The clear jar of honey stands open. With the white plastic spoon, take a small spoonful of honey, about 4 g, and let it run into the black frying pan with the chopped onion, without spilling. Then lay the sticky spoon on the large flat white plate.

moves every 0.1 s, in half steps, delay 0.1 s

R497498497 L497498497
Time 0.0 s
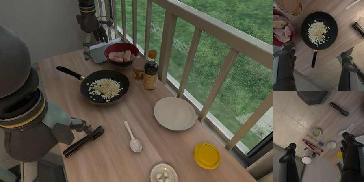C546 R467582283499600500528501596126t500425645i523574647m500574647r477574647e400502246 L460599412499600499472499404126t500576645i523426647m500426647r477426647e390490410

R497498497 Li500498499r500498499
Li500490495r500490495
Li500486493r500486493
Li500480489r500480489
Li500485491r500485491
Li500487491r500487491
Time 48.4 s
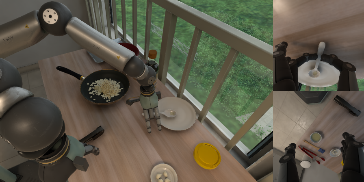C546 R467610283499600500528501596126t500425645i523574647m500574647r477574647e400530246 L522661367513599495485507599007t500515629i523412640m500491631r477413640e442554381

hold
hold
hold
hold
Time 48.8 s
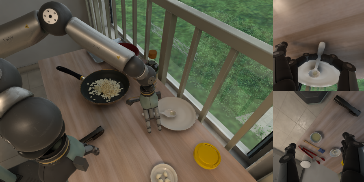C546 R467610283499600500528501596126t500425645i523574647m500574647r477574647e400530246 L522661367513599495485507599007t500515629i523412640m500491631r477413640e442554381

hold
hold
hold
hold
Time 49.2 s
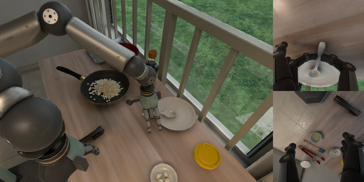C546 R467610283499600500528501596126t500425645i523574647m500574647r477574647e400530246 L522661367513599495485507599007t500515629i523412640m500491631r477413640e442554381

hold
hold
hold
hold
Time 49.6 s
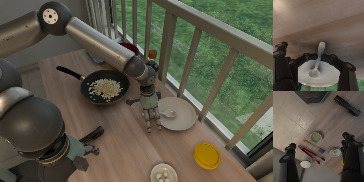C546 R467610283499600500528501596126t500425645i523574647m500574647r477574647e400530246 L522661367513599495485507599007t500515629i523412640m500491631r477413640e442554381

hold
hold
hold
hold
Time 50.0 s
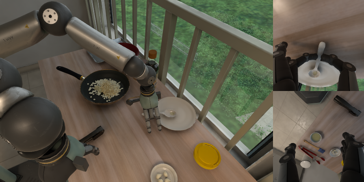C546 R467610283499600500528501596126t500425645i523574647m500574647r477574647e400530246 L522661367513599495485507599007t500515629i523412640m500491631r477413640e442554381

hold
hold
hold
hold
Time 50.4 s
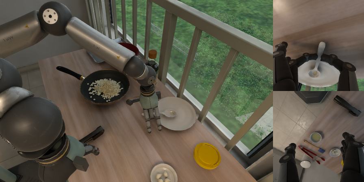C546 R467610283499600500528501596126t500425645i523574647m500574647r477574647e400530246 L522661367513599495485507599007t500515629i523412640m500491631r477413640e442554381

Lr500499500
Lt500499499m500502499
L497496500t500501500m500500501r500501500
Lm500499500r500501500
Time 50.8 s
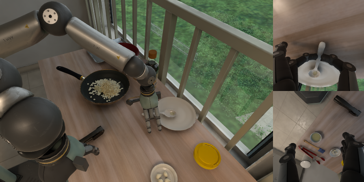C546 R467610283499600500528501596126t500425645i523574647m500574647r477574647e400530246 L522661367513599495485507599007t500515629i523412640m500491631r477411640e442554381

Lt500501500
Lt500501500m500498499
Lt500502500m500498500
Lt500505500i500494496m500492500r500494496
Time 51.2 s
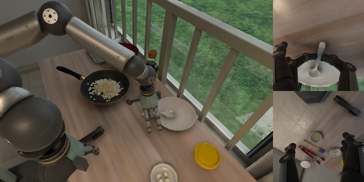C546 R467610283499600500528501596126t500425645i523574647m500574647r477574647e400530246 L522661367513599495485507599009t500516629i523412640m500490631r477413640e442554381

Lt500508500i500490494m500490500r500490493
Lt500509500i500490493m500489499r500488492
Lt500506500i500492494r500491493
Lt500503500i500496496r500495496
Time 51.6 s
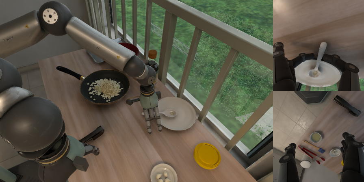C546 R467610283499600500528501596126t500425645i523574647m500574647r477574647e400530246 L522661367513599495485507599024t500522629i523403634m500481631r477404634e442554381

Li500494494r500497497
Lt500500501i500496496
Lt500499500
hold
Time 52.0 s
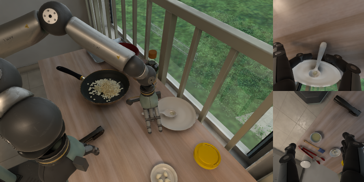C546 R467610283499600500528501596126t500425645i523574647m500574647r477574647e400530246 L522661367513599495485507599031t500525629i523402633m500477630r477399630e442554381

hold
hold
hold
Li500496497
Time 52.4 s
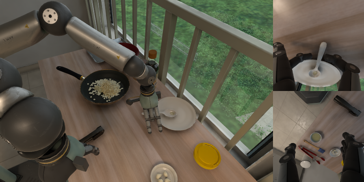C546 R467610283499600500528501596126t500425645i523574647m500574647r477574647e400530246 L522661367513599495485507599030t500525629i523403634m500477630r477398629e442554381

hold
L498486499
L498468499i500496496
L493452499
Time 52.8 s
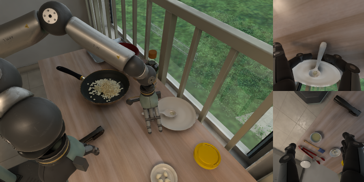C546 R468610283499600500528501596126t500425645i523574647m500574647r477574647e400530246 L522660367513599495485507599030t500525629i523401632m500477630r477398629e442553381

L487442497i500496497e488476508
L476434498i500497498
L459428496i500496497
L449428499i500499499e465458536
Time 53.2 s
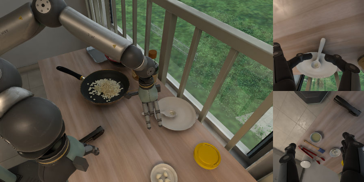C546 R468610283499600500528501596126t500425645i523574647m500574647r477574647e400529246 L520649367513599495485507599030t500525629i523399630m500477630r477398629e438547384

L446428496e465464536
L453440497e470474530
L466454497e482488521
L479472498e493498512
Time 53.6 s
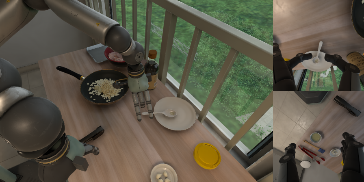C546 R467609283499600500528501596126t500425645i523574647m500574647r477574647e400529246 L511635366514599495485507599030t500525629i523398629m500477630r477398629e430538392

L488488498
hold
hold
hold
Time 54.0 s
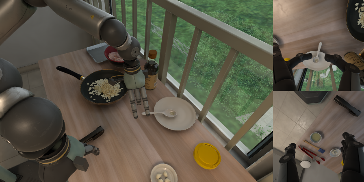C546 R468610283499600500528501596126t500425645i523574647m500574647r477574647e400530246 L507631366513599495485507599030t500525629i523398629m500477630r477398629e428537394

hold
hold
hold
hold
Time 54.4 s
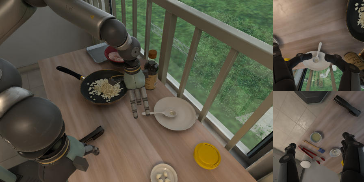C546 R467610283499600500528501596126t500425645i523574647m500574647r477574647e400529246 L507631366513599495485507599030t500525629i523398629m500477630r477398629e428537394

hold
hold
hold
hold
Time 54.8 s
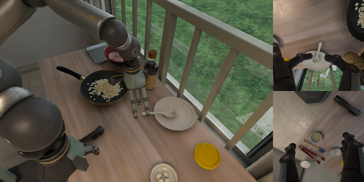C546 R467610283499600500528501596126t500425645i523574647m500574647r477574647e400529246 L507631366513599495485507599030t500525629i523398629m500477630r477398629e428537394

hold
hold
hold
hold
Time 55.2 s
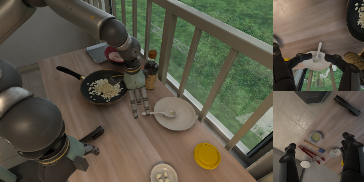C546 R467610283499600500528501596126t500425645i523574647m500574647r477574647e400529246 L507631366513599495485507599030t500525629i523398629m500477630r477398629e428537394

hold
hold
hold
hold
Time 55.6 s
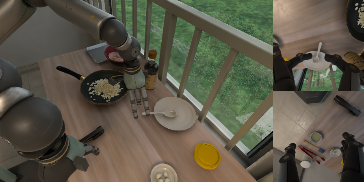C546 R467610283499600500528501596126t500425645i523574647m500574647r477574647e400529246 L507631366513599495485507599030t500525629i523398629m500477630r477398629e428537394

hold
hold
hold
hold
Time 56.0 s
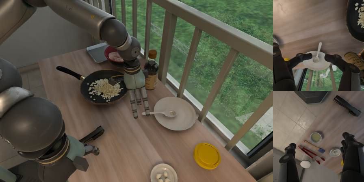C546 R467610283499600500528501596126t500425645i523574647m500574647r477574647e400529246 L507631366513599495485507599030t500525629i523398629m500477630r477398629e428537394

hold
hold
hold
hold
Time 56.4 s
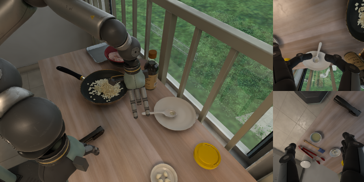C546 R467610283499600500528501596126t500425645i523574647m500574647r477574647e400529246 L507631366513599495485507599030t500525629i523398629m500477630r477398629e428537394

done
